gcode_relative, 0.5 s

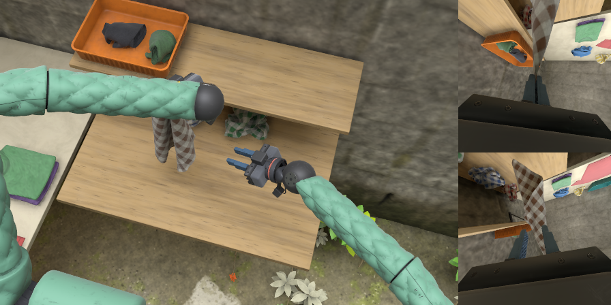R 642 -149 379, 24 89 -38, -96 26 0, 30. L 686 54 574, 43 68 -60, -85 53 -1, 2. Base. Camera -19 -317 1705, 45 13 -89, 28 -96 1

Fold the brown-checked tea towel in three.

T1 G91 G1 X-3.8 Y6.5 Z-4.8 A1.4 B-0.4 C0.5 S29.8
T2 G91 G1 X1.1 Y3.9 Z0.7 A1.2 B-0.1 C-1.5 S0.0
